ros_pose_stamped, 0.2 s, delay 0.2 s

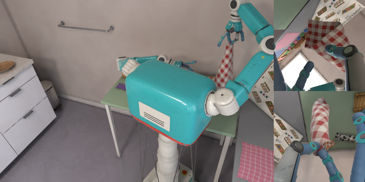R 447 -120 526, -1 0 -100, 55 84 -1, 0, tips 0 -8 121, 75 0 122, 0 3 119, -75 0 122. L 403 88 270, 27 -90 -34, 96 29 -1, 33, tips 0 23 124, 96 0 108, 0 -23 123, -91 0 113. Base. Camera -696 -468 1095, 55 55 -62, 65 -75 -9
right_pose: {position: {x: 0.4468, y: -0.1204, z: 0.5264}, orientation: {x: -0.287, y: -0.958, z: 0.002, w: 0.002}}
right_gripper: {position: 0.0000}
right_thumb: {thumb_x: 0.0000, thumb_y: -0.0079, thumb_z: 0.1211}
right_index: {index_x: 0.0750, index_y: 0.0000, index_z: 0.1217}
right_middle: {middle_x: 0.0000, middle_y: 0.0033, middle_z: 0.1189}
right_ring: {ring_x: -0.0751, ring_y: 0.0000, ring_z: 0.1218}
left_pose: {position: {x: 0.4029, y: 0.0877, z: 0.2701}, orientation: {x: 0.486, y: 0.657, z: -0.345, w: 0.462}}
left_gripper: {position: 0.0332}
left_thumb: {thumb_x: 0.0000, thumb_y: 0.0231, thumb_z: 0.1235}
left_index: {index_x: 0.0961, index_y: 0.0000, index_z: 0.1085}
left_middle: {middle_x: 0.0000, middle_y: -0.0235, middle_z: 0.1231}
left_ring: {ring_x: -0.0909, ring_y: 0.0000, ring_z: 0.1131}
base: {forward: 0.0000, left: 0.0000, turn_left: 0.000}

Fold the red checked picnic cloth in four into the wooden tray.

right_pose: {position: {x: 0.4469, y: -0.1205, z: 0.5559}, orientation: {x: -0.287, y: -0.958, z: 0.002, w: 0.002}}
right_thumb: {thumb_x: 0.0000, thumb_y: 0.0194, thumb_z: 0.0973}
right_index: {index_x: 0.0757, index_y: 0.0000, index_z: 0.1218}
right_middle: {middle_x: 0.0000, middle_y: -0.0294, middle_z: 0.0837}
right_ring: {ring_x: -0.0749, ring_y: 0.0000, ring_z: 0.1220}
left_pose: {position: {x: 0.4027, y: 0.0881, z: 0.3003}, orientation: {x: 0.486, y: 0.657, z: -0.345, w: 0.462}}
left_gripper: {position: 0.0330}
left_thumb: {thumb_x: 0.0000, thumb_y: 0.0230, thumb_z: 0.1235}
left_index: {index_x: 0.0960, index_y: 0.0000, index_z: 0.1086}
left_middle: {middle_x: 0.0000, middle_y: -0.0240, middle_z: 0.1237}
left_ring: {ring_x: -0.0942, ring_y: 0.0000, ring_z: 0.1100}
